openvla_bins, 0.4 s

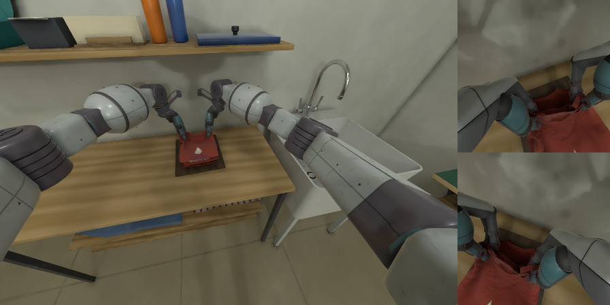R -115 -107 848, -18 97 18, -21 -22 95, 1, tips 20 42 154, 30 62 155, 6 64 154. L -241 -89 825, 38 88 29, 21 23 -95, 0, tips 21 -43 154, 30 -64 155, 5 -62 154. Base. Camera 590, 0 -73 -68

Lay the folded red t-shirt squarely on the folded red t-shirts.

127 129 131 127 128 128 0 128 128 128 128 128 128 128 128 128 128 129 131 127 128 128 0 128 128 128 128 128 128 128 128 128 128 128 128
